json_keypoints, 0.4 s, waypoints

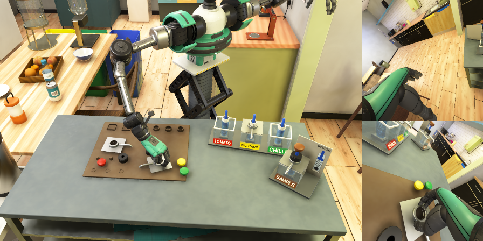R 342 -589 32, 0 -1 -100, 93 36 0, 37, tips 15 17 124, 24 69 125, 5 70 125, -10 40 62, -21 39 56. L 380 400 464, 0 0 -100, -100 0 0, 96, tips 15 12 123, 21 -106 124, 4 -106 125, -13 -107 122, -28 -104 102. Base. Camera 1084 -1080 985, -59 49 -64, 65 76 -1
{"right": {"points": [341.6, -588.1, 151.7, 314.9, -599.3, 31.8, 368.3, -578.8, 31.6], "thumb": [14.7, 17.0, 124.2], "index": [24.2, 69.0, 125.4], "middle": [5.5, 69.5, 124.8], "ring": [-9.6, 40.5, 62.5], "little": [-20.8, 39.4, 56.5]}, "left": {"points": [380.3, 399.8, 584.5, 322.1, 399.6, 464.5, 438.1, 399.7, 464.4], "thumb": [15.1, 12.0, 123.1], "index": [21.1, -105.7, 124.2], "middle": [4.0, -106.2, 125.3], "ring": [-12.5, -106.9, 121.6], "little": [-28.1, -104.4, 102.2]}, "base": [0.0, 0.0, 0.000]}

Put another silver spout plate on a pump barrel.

{"right": {"points": [344.7, -586.3, 165.7, 324.3, -593.6, 45.8, 364.0, -578.4, 45.6], "thumb": [17.9, 52.3, 114.0], "index": [21.3, 51.2, 120.3], "middle": [5.5, 54.5, 118.8], "ring": [-9.6, 40.5, 58.4], "little": [-20.1, 40.6, 53.9]}, "left": {"points": [380.5, 399.6, 584.4, 322.4, 399.5, 464.5, 438.4, 399.6, 464.4]}, "base": [0.4, -0.6, 0.001]}
